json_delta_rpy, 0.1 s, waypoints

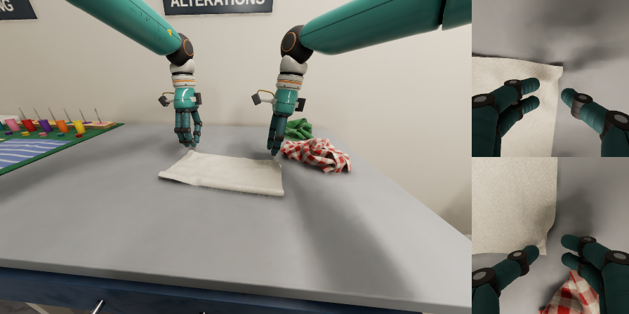R 597 -58 809, -10 11 -99, 99 -8 -11, 24, tips 0 -21 146, 12 20 147, -12 20 147. L 626 184 808, -13 -7 -99, 98 -13 -12, 24, tips 0 21 146, 12 -20 147, -12 -20 146. Base. Head 6 29. Camera 194 9 993, 87 9 -48, 10 -100 0

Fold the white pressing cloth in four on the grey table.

{"right": {"position": {"x": -0.1, "y": -0.3, "z": 0.2}, "thumb": {"thumb_x": 0.0, "thumb_y": 0.3, "thumb_z": -0.4}, "index": {"index_x": 0.0, "index_y": -0.4, "index_z": -0.1}, "middle": {"middle_x": 0.0, "middle_y": 0.2, "middle_z": 0.0}}, "left": {"position": {"x": -0.3, "y": -0.1, "z": 0.3}, "thumb": {"thumb_x": 0.0, "thumb_y": 0.4, "thumb_z": 0.0}, "index": {"index_x": 0.0, "index_y": -0.7, "index_z": -0.5}, "middle": {"middle_x": 0.0, "middle_y": -0.1, "middle_z": -0.2}}, "base": {"forward": 0.3, "left": -0.2, "turn_left": 0.0}, "head": {"pan": -0.1, "tilt": -0.1}}
